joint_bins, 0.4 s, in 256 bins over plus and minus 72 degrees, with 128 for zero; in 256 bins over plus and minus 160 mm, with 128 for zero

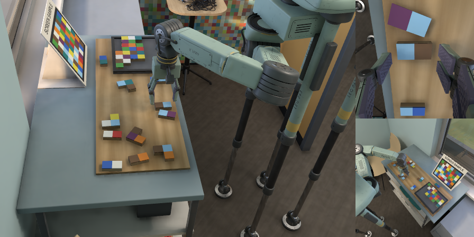R joints -68 108 79 134 70 85 -147, 556 -19 56, 0 -1 -100, 98 -18 1, 66. Torso joints 583. Base. Camera 943 936 879, -32 -68 -66, -93 35 9

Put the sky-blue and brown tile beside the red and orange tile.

128 127 129 129 130 128 128 141 127 128 128 128
